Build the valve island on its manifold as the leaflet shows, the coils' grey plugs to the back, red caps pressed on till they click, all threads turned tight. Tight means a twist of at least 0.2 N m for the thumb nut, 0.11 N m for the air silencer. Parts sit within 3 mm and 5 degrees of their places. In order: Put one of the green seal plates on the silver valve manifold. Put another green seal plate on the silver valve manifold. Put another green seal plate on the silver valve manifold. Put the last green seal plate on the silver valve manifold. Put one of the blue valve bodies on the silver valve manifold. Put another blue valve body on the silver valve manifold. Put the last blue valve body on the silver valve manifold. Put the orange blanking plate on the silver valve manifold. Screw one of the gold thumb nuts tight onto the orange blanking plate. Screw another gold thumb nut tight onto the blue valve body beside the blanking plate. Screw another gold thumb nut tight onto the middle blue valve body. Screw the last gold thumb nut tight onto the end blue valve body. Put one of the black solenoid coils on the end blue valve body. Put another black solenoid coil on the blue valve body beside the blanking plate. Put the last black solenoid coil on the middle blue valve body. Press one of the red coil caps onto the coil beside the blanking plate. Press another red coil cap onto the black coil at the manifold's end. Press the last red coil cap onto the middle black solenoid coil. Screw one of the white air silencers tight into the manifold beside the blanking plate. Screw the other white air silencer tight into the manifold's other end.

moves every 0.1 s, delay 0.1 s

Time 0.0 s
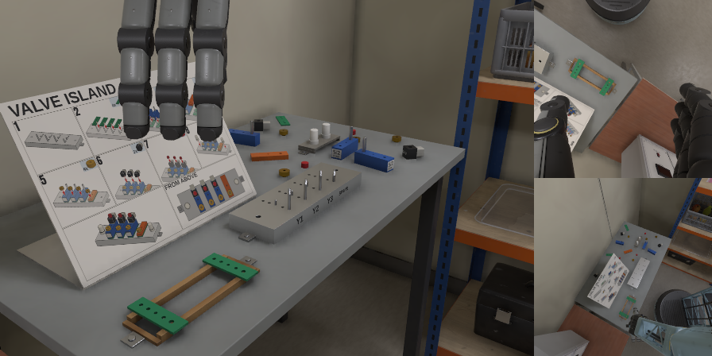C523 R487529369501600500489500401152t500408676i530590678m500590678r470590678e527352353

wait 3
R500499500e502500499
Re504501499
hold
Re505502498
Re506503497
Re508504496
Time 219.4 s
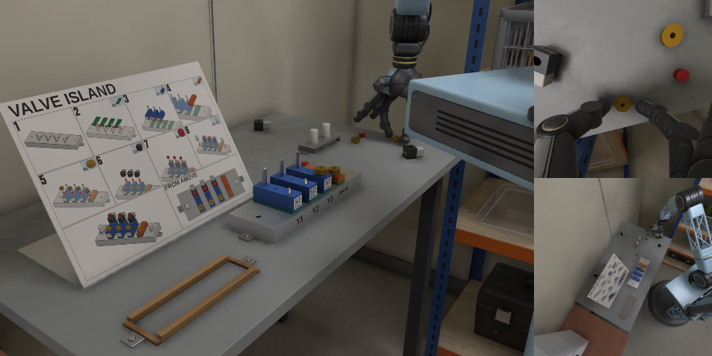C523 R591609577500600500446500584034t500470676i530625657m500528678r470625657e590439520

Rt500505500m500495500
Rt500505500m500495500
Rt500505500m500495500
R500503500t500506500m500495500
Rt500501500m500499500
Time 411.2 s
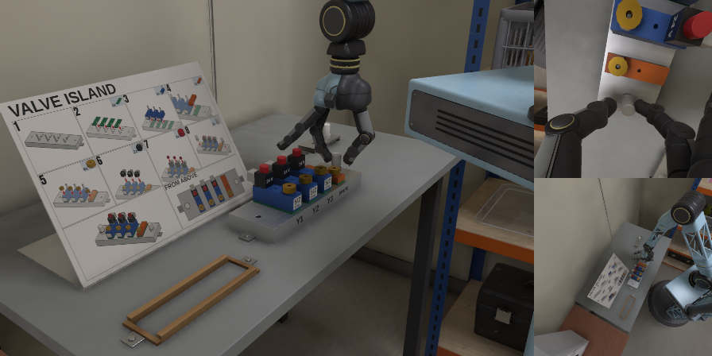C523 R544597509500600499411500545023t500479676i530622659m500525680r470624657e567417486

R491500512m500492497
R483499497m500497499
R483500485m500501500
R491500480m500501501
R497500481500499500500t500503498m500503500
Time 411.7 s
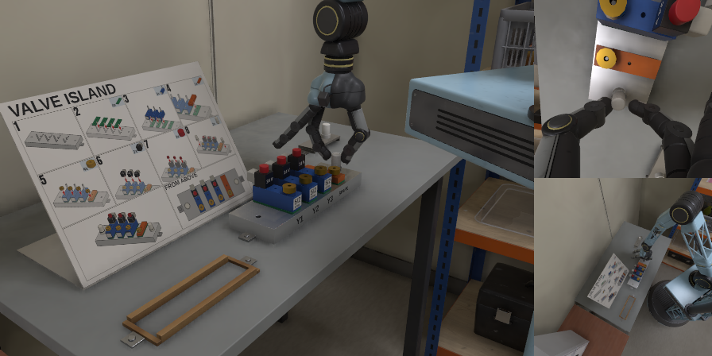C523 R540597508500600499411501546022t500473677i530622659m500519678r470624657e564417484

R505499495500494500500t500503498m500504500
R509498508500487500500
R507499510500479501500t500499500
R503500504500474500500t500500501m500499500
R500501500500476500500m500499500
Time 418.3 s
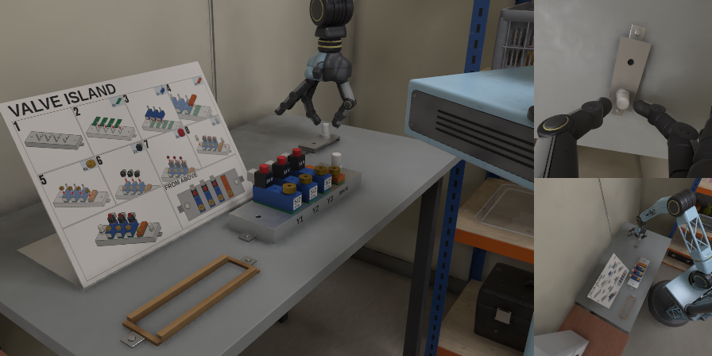C523 R543600577500600500411500546031t500472676i530624657m500526678r470624657e576439514

R500507500t500504500m500496500
Rt500504500
Rt500504500m500496500
Rt500504500m500496500
Rt500504500m500496500
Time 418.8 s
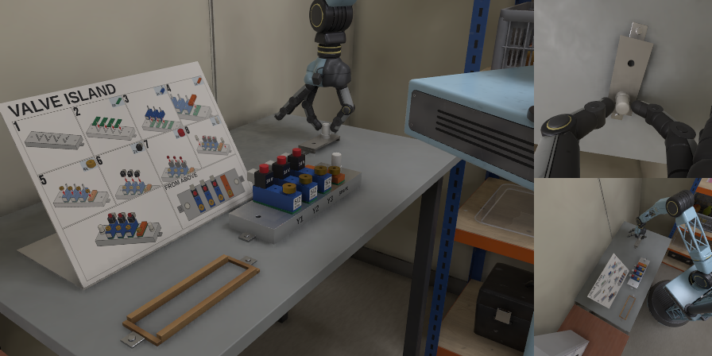C523 R543602577500600500411500546021t500477676i530624657m500521678r470624657e575440515

Rt500504500m500496500
Rt500499500m500501500
Rt500502499i500499501m500496499r500499501
Rt500505498i500495504m500492497r500495504
Rt500507498i500493506m500489496r500493506
Rt500507498i500493506r500492506
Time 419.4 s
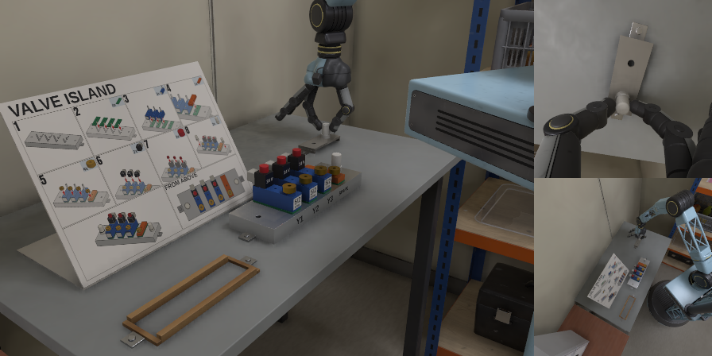C523 R543602577500600500411500546016t500479675i530620661m500518677r470621660e575440515

Rt500507498i500492506m500490497r500492506
R501498500i500492506r500492506
R500490499i500492506r500492505
R499480496500498500500i500492505m500489496r500492505
R495472484500490500500r500492505
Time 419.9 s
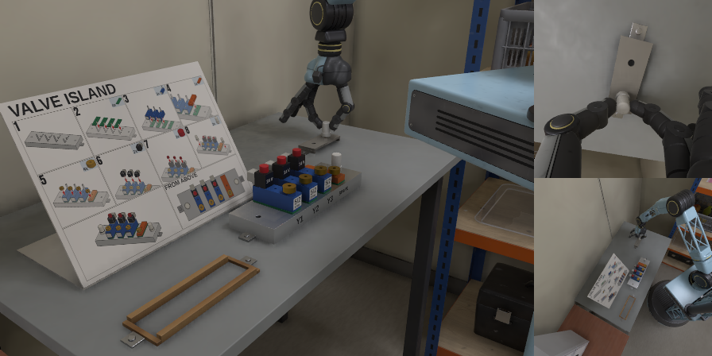C523 R543598576500600500411500545016t500479675i530609669m500518678r470608669e576437513

R490469471500480499500i500497502r500492504
R485473458500471499500i500495503r500492504
R483478452500466499500r500493504
R482483449499464500500i500498501
R482485448499464500500i500499500r500495503
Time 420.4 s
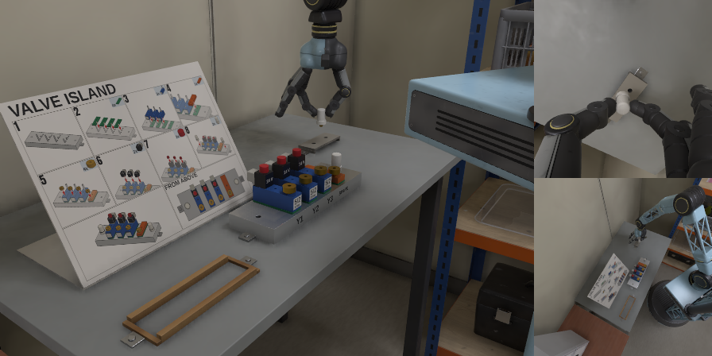C523 R537586557500600501400500498016t500479675i530602674m500518678r470598675e579423502

R481486448499464500500
R481486448499465499500i500498501
R481486448499465499500i500496502
R482487448499465500500
R482487448499464500500
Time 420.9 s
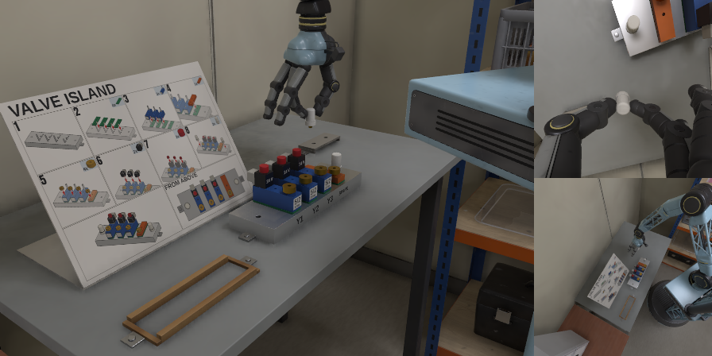C523 R527579531500600500420500440016t500479675i530599675m500518678r470595676e581415491

R482486448499464500500e501486480
R481486447499465500500i500498501e499487480
R481486447499465500500e500488482
R482488448499465500500e501491486
R481489448499465500500e500493488
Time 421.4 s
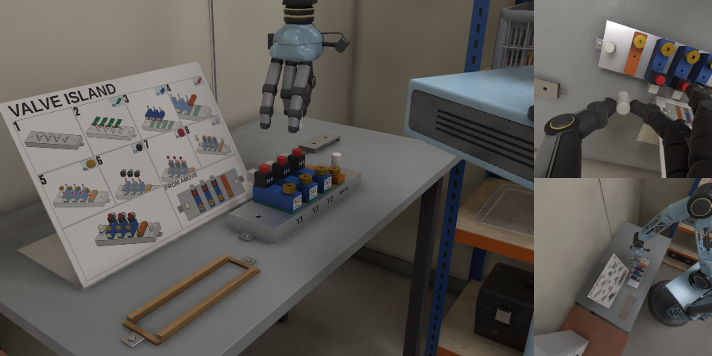C523 R518572505500600500470500405016t500479675i530597676m500518678r470594677e581408481

R481492447499465500500
R481493447499465500500
R482497447499465500500
R481500447499464500500
R481506447499464500500
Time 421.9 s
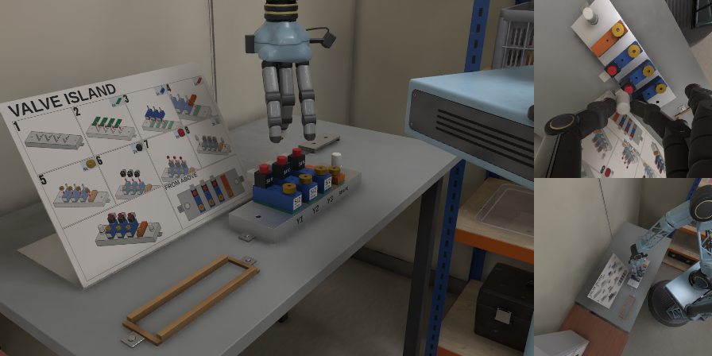C523 R509569478501600500531500405016t500479675i530597676m500518678r470594677e577407477

R481512449499465500500
R483523453499465500500
R486532459499466501500
R490541469499472501500
R493543479500479501500
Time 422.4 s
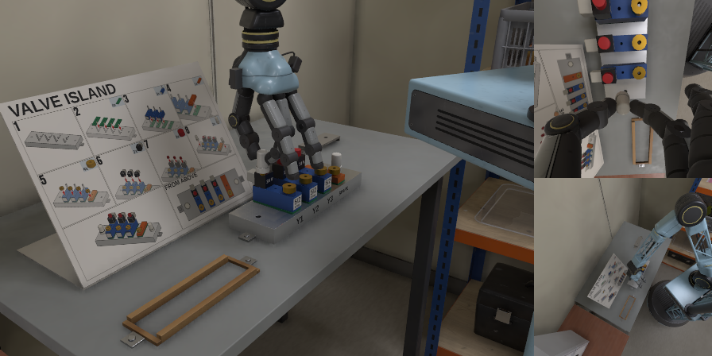C523 R501582456501600499579499438016t500479675i530596676m500518678r470594677e561416479

R496537489500489500500
R498527496500496501500
R501514500
hold
hold
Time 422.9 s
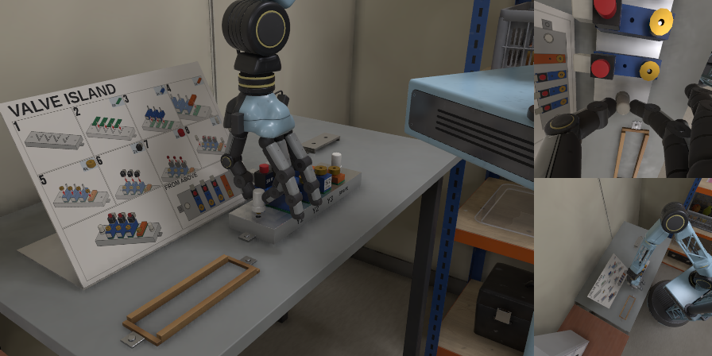C523 R500594453500600499585499447016t500479675i530596676m500518678r470594677e550423480

hold
hold
R499501500500500499500
R499502500
R499504501500500498500
R499505501
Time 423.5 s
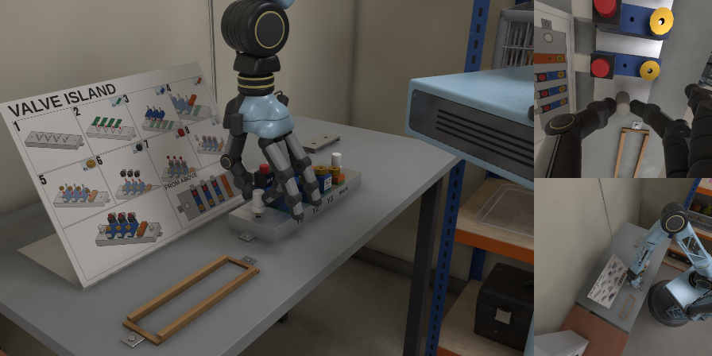C523 R500594453501600499585498447016t500479675i530596676m500518678r470594677e550424480

R500505501
R500504500
R501503500
R500503500
hold
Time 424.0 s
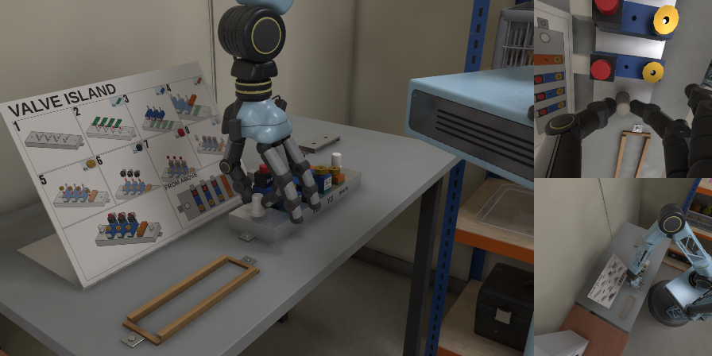C523 R500597454502600499585498447016t500479675i530596676m500518678r470594677e548426481

R500501499
R500500500
hold
hold
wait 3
R500500499501514500500t500503499m500495498
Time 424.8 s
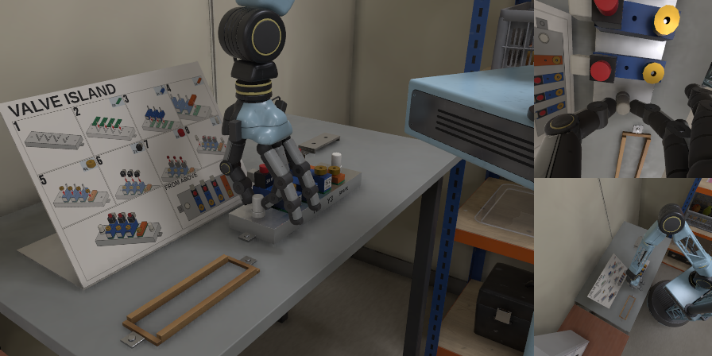C523 R500597454502600499585498447015t500479675i530596676m500518677r470594677e548426481

R500500500501527500500t500501500m500499500
R498500505501523501500m500499500
R496500510501510502500t500501500
R492501502
R488501489500499501500
